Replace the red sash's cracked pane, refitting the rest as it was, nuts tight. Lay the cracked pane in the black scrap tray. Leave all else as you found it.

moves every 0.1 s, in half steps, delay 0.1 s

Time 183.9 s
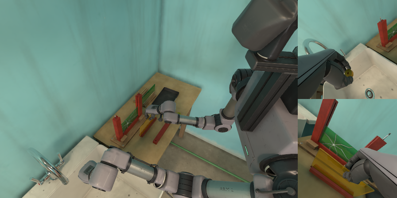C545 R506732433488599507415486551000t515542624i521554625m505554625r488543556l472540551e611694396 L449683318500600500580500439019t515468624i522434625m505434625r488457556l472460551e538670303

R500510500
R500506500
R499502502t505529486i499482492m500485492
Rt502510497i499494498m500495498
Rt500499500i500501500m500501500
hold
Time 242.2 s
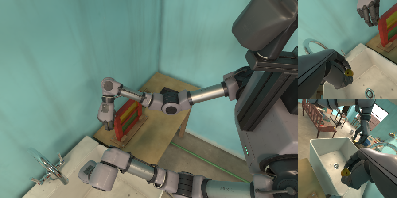C545 R455682383500600500487500401019t515530624i522564625m505563625r488543555l472540551e531648391 L449683318500600500580500439019t515468624i522433625m505434625r488457556l472460551e538670303

B505495478
B507492462
R500498504 B509490449
B512488438
B513487433
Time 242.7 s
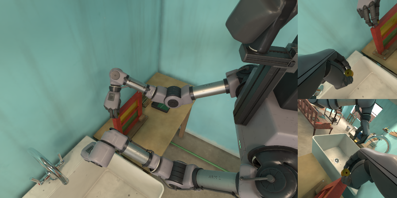C545 R462682412500600500472500404019t515530624i522564625m505563625r488543555l472540551e538648408 L445684348500600500569500428019t515468624i522433625m505434625r488457556l472460551e531670319

B513486431
B512486431
B511487438
B510489448
B508492460
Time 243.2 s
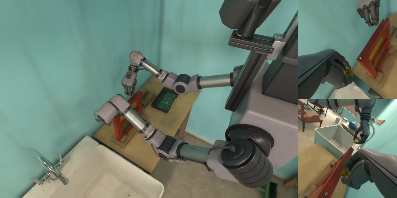C545 R480682454500600500450500414019t515530624i522564625m505563625r488543555l472540551e554648431 L449683396500600500550500413019t515468624i522433625m505434625r488457556l472460551e526670347

B505495473
hold
hold
hold
hold
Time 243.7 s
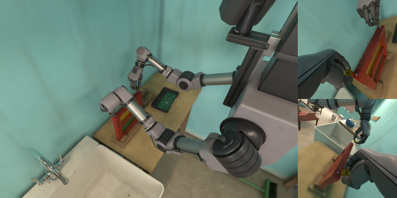C545 R485682461500600500446500416019t515530624i522564625m505563625r488543555l472540551e557648435 L451683405500600500546500411019t515468624i522433625m505434625r488457556l472460551e525670352

hold
hold
hold
R505504496 L508500502
R512508491 L516502505
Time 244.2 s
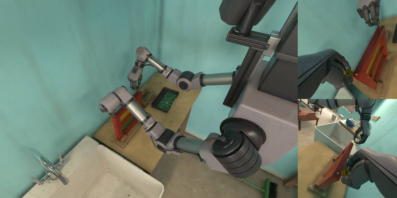C545 R485682461500600500446500416019t515530624i522564625m505563625r488543555l472540551e557649435 L452683405500600500546500411019t515468624i522433625m505434625r488457556l472460551e526670353

R516512489 L520502505
R512512491 L519502504
R506510494 L510504503
R501510498 L503508502
R500510500 L500510500
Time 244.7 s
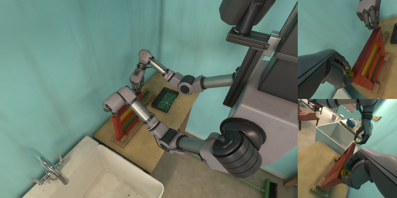C545 R488685458500600500446500416019t515530624i522564625m505563625r488543555l472540551e560654433 L456685406500600500546500411019t515468624i522433625m505434625r488457556l472460551e530671354

R500510500 L500510500
hold
hold
Lt503475490i500513496m499512495
Lt504472488i500515495m499514494
R500500500500506500500 L500500500500506500500t505467485i499518494m500516493
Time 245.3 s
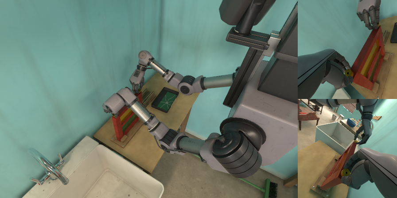C545 R488687458500600500446500416019t515530624i522564625m505563625r488543555l472540551e560654433 L456686406500600500546500411019t515468624i522434625m505434625r488457556l472460551e530672353

R500500500500532500500 L500500500500536500500i499518494
R500502500500560500500 L499500502500570500500t505467484i499518494
R500502500500574500500 L500500500501584498500i499517494
R498502499500578500500t502519494i499489497m500491497 L500500500501588498500t503475490i500513497m500512496
R498502499500576500500t501507498i500496499m500497499 L499502502500588500500t501491498i500505499m500504499
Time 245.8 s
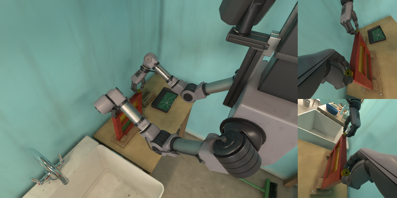C545 R488687458500600500410500455019t515529624i522564625m505563625r488543555l472540551e566666424 L455686406500600500487500401019t515468624i522434625m505434625r488457556l472460551e516666349

R498502499500576500500t500500499i500501500m500501500 L499502502500586500500t500501500i500499500m500499500
R498502499501578498500t501500500 L499500502501588498500
R500502500501566498500t500501500i500502500m500501500 L500500500501576498500i500499500m500499500
R502500501500506500500t501500500m500501500 L503500499500520500500t500499500i500499500m500499500
R503502499500440500500t501499500i500503500m500503500 L504502500500458500500t500501500i500497500m500497500
